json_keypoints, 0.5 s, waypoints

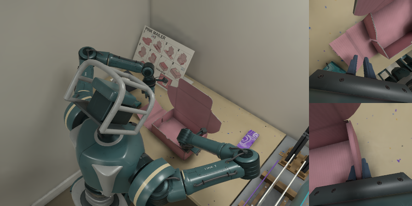R 423 -111 24, 46 0 -89, -2 -100 0, 9. L 426 214 102, -8 -20 -98, -70 -69 20, 19. Base. Camera -222 -492 1089, 48 51 -71, 73 -68 1
{"right": {"points": [368.3, -110.2, 130.2, 423.7, -96.1, 23.7, 423.2, -125.4, 23.6]}, "left": {"points": [435.4, 237.8, 219.1, 412.2, 200.3, 105.9, 439.3, 227.0, 98.1]}, "base": [0.0, 0.0, 0.000]}

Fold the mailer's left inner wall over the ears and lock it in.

{"right": {"points": [368.1, -110.3, 129.3, 423.9, -97.4, 23.1, 423.4, -123.9, 22.9]}, "left": {"points": [435.7, 330.8, 184.9, 432.0, 275.7, 77.8, 434.2, 295.4, 69.7]}, "base": [-0.1, 0.0, 0.000]}
